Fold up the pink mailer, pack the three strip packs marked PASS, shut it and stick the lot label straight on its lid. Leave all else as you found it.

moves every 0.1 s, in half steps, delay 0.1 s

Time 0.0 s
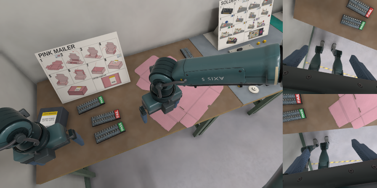C558 R513629308500600499588500547110e574540280 L436622274500600500589500546110e406532216

hold
R500504500 L500504500
R500516500e500516500 L500516500e500516500
R500534500e500534500 L500534500e500534500
R500546500e498544501 L500546500e500544500
R500552500e497544504 L500552500e499546503
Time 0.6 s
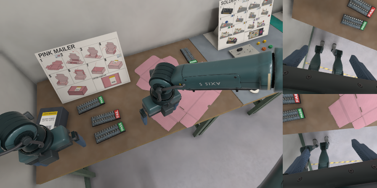C558 R513635308500600499588500547110e573544280 L436628274500600500589500546110e406536217

R500548500e499544503 L500548500e499544503
R500542500e500542500 L500542500e500542500
R500538500e502540499 L500538500e500540500
R500538500e500540500 L500538500e500540500
R500538500e500540500 L500538500e500540500
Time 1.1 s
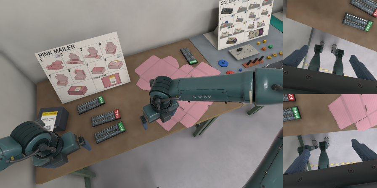C558 R513647308500600499588500547110e573556280 L436641274500600500589500546110e405548217

R500532500e503538496 L500532500e500536496
R500516500e503526494 L500518500e501526493
L500504500
hold
hold
